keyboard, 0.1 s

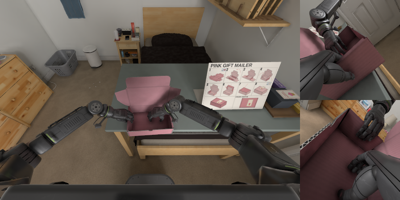R 37 621 329, -1 100 1, -100 -1 10, 47, tips 13 11 103, 18 72 105, 3 71 105, -10 74 102, -23 75 92. L -138 602 306, 22 97 3, -97 22 -8, 10, tips 13 -47 102, 18 -69 105, 5 -70 105, -11 -70 102, -23 -79 90. Base. Head 0 52. Camera 1436, 0 79 62, 100 0 0

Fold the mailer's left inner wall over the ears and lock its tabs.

R> z6 L> j2 x10 ring 0 2 0
